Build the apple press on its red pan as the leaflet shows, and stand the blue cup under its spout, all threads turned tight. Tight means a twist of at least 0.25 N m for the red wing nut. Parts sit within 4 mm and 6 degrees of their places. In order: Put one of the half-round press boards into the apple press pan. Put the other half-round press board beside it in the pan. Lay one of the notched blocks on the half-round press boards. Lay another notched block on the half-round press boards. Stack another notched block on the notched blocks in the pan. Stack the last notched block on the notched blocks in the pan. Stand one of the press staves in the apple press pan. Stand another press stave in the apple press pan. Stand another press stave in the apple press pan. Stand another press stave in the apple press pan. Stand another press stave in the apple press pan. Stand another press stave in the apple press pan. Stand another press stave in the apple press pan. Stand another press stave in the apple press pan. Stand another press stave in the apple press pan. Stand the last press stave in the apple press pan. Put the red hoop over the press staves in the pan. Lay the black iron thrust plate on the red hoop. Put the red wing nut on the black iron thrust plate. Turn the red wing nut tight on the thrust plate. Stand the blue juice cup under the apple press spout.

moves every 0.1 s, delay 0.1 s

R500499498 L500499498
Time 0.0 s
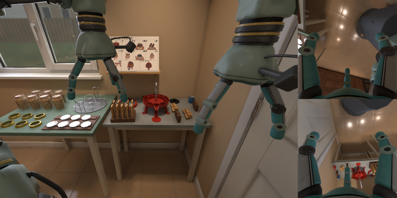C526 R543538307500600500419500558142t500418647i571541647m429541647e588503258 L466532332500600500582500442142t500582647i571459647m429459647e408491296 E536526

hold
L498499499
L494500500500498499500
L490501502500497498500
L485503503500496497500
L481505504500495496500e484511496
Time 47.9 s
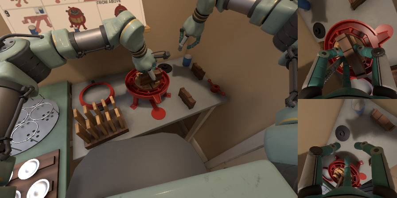C551 R544579404486593534537537415041t500471646i525514647m475515647e592529325 L502591361530590530538518409015t500525645i506492641m494492641e421544313 E489551

hold
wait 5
L500500498
hold
hold
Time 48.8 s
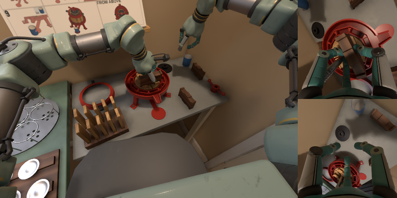C551 R544579404486593534537537415041t500471646i525514647m475515647e592529325 L502592360531590530538518409015t500525645i506491641m494492641e421545313 E489551

Lt500472485i498516495m503517494
Lt500490496i499505499m501505498
Lt500501500i501500500m499500500
L499500499t500502500i502499500m498499500
Lt500503500i503499500m497499500
Lt500503500i504499500m496499500
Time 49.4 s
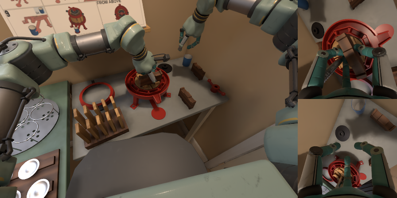C551 R544579404486593534537537415041t500471646i525514647m475515647e592529325 L502593360531590530538517409020t500528645i508490641m492490641e421545313 E489551

Lt500507501i515495504m485494504
Lt500507501i517495505m483494505
Lt500503501m486496504
Lt500498500i508498502m491498502
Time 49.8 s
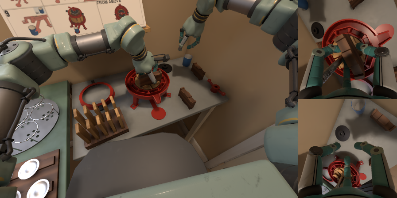C551 R544579404486593534537537415041t500471646i525514647m475515647e592529325 L502593360530590530538517409045t500535646i524485645m475485646e421545313 E489551

Lt500497500i504499501m495499501
Lm498499501
Li502500501
L498498498500499500500
L498498498501498500500
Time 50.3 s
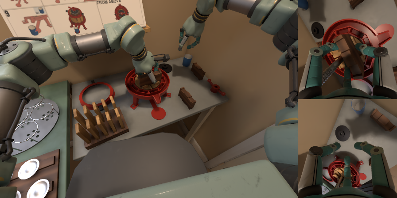C551 R544579404486593534537537415041t500471646i525514647m475515647e592529325 L502593360530590530538517409048t500532646i527484646m472484647e421545313 E489551

L497497498502497500500
L497498498502497500500
L496497498502496500500
L496498498502496500500
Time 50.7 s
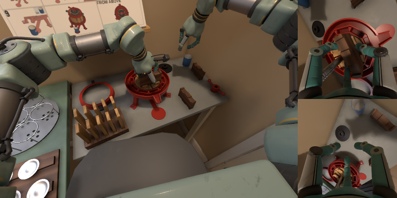C551 R544579404486593534537537415041t500471646i525514647m475515647e592529325 L502592360529590532541519411048t500532646i528484647m472484647e420544312 E489551

L496497498503496500500
L496498498502496500500
hold
hold
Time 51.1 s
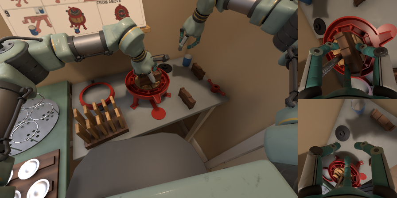C551 R544579404486593534537537415041t500471646i525514647m475515647e592529325 L501592360528589536545521413048t500532646i528484647m472484647e419544312 E489551

hold
R501504484494510501500t500496500i503502500m496502500 L500487500501500500500
R502509469487521502500 L501476499501500501500
R502514456482532502500i503502500 L498466496502502502500
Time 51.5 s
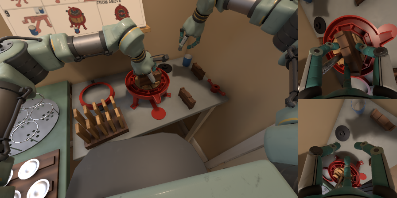C551 R545579402487594532532534412045t500469646i526515647m474515647e593529325 L500591360528589536545521413048t500532646i528484647m472484647e419542312 E489551

R502516451480537501500 L494464489503503504500e498477496
R501520449479540499500 L488460482503504504500
R500523448479540497500 L484456476503503504500
R499527447479541494500 L477450470503501504500
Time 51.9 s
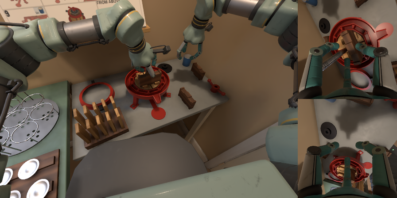C551 R546586386495599514492513401049t500467646i528516647m472517647e594528324 L498579357525589538542526413048t500532646i528484647m472484647e417533310 E489551

R499532446480540491500 L471446464502498503500
R498536448482541489500 L462446460500494501500
R497539451483540486500 L454450457498490499500
R496538458485540484500 L446458457497487498500
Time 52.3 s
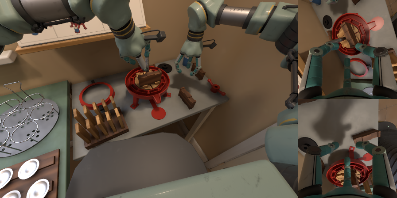C551 R546597368506599491448496415050t500467646i528516647m471517647e593532326 L488561346522589541543529415048t500532646i528484647m472484647e407519302 E489551

R495536466486539482500 L441465457496486497500e452485464
R496530477488536482500 L436472457495488497500e449493461
R497522485491531484500 L434478457494490498500
R498512492494520489500 L433485456493495499500
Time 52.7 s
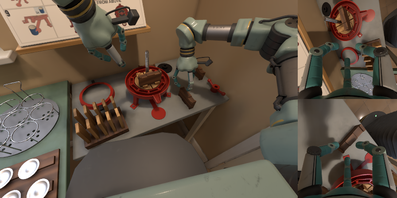C551 R545609357517594470416498446050t500467646i528516647m471517647e587539330 L469550332519590540556524421048t500532646i528484647m472484647e391515289 E489551

L433490455492499501500
R500501498499503498500 L434495453492506502500
R500499499 L436499453493511503500
L444503457494513503500
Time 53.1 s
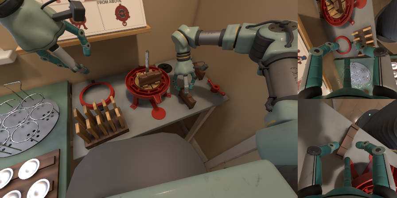C551 R545611356520591464409503458050t500467646i528516647m471517647e585540331 L447547317518593533556518419048t500532646i528484647m472484647e374518270 E489551

L455504465496513503500
L473503477497509502500
hold
L498500496
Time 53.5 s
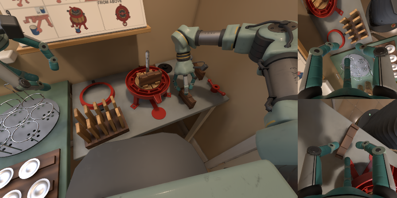C551 R545611356520591464409503458050t500467646i528516647m471517647e585540331 L433548306520594527544516412048t500532646i528484647m472484647e366522259 E489551

hold
hold
L500499499
hold
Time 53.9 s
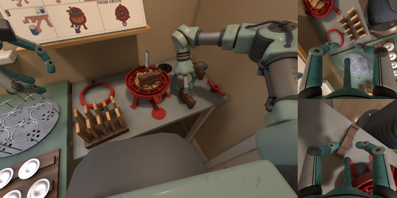C551 R545611356520591464409503458050t500467646i528516647m471517647e585540331 L433549305520595526544515411048t500532646i528484647m472484647e366522258 E489551

hold
R502499499
hold
hold
hold
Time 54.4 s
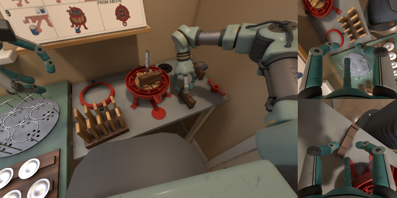C551 R546611356520591464409503458050t500467646i528516647m471517647e585540331 L433549305520595526544515411048t500532646i528484647m472484647e366522258 E489551

hold
R500508499
R500517499500501500500
R500524499
R500523500
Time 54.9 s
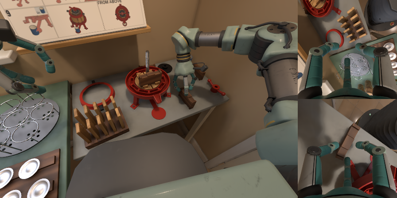C551 R546614356520591464409503458050t500467646i528516647m471517647e585543332 L433549306520595526544515411048t500532646i528484647m472484647e366522258 E489551

R500515499
R500507499
hold
R501499499
